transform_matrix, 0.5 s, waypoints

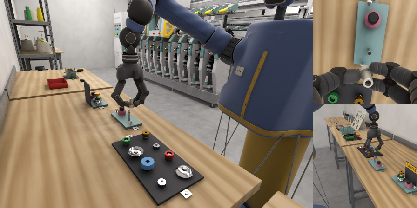R 692 -14 99, 0 0 -100, -92 -39 0, 12, tips 0 -18 158, 15 17 161, -15 16 161. Camera 770 657 365, -25 -90 -36, -97 25 5
matrix: 0.387 -0.922 -0.001 0.692 -0.922 -0.387 0.003 -0.014 -0.003 0.000 -1.000 0.099; gripper: 0.012; thumb: 0.000 -0.018 0.158; index: 0.015 0.017 0.161; middle: -0.015 0.016 0.161

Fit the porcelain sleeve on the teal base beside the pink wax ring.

matrix: 0.387 -0.922 -0.003 0.695 -0.922 -0.387 -0.004 -0.043 0.002 0.004 -1.000 0.081; gripper: 0.000; thumb: 0.000 -0.004 0.150; index: 0.015 0.003 0.153; middle: -0.015 0.002 0.153
